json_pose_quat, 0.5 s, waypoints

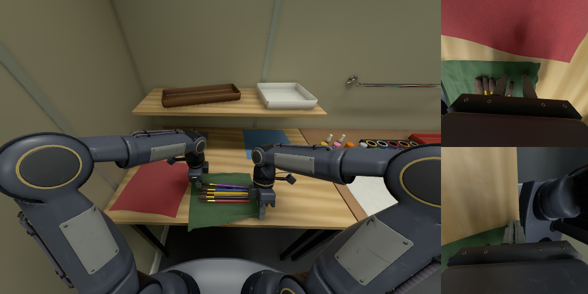R 279 -144 20, -47 0 -88, -88 0 47, 2. L 423 90 17, 0 0 -100, 100 0 0, 30. Base. Head 0 42. Camera 56 0 549, 74 0 -67, 0 -100 0
{"right": {"position": [0.279, -0.144, 0.020], "rotation": [0.171, 0.686, -0.686, -0.172], "gripper": 0.002}, "left": {"position": [0.423, 0.090, 0.017], "rotation": [0.000, -0.707, -0.707, 0.001], "gripper": 0.030}, "base": [0.000, 0.000, 0.000], "head": [-0.001, 0.735]}

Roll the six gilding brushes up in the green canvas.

{"right": {"gripper": 0.004}, "left": {"position": [0.429, 0.083, 0.017]}, "head": [-0.001, 0.736]}
